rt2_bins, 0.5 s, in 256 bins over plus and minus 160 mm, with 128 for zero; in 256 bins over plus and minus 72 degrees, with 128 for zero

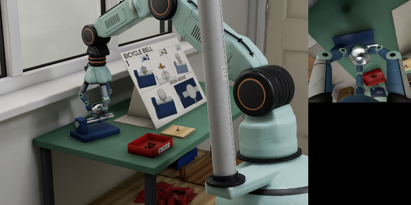R 599 100 100, 0 0 -100, -62 -78 0, 51, tips 0 -33 146, 29 17 146, -29 17 146. Camera -856 997 612, 76 -59 -28, -62 -79 -1

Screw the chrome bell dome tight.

0 128 128 130 128 128 131 147 128 112 132 145 138 134 110 138 134
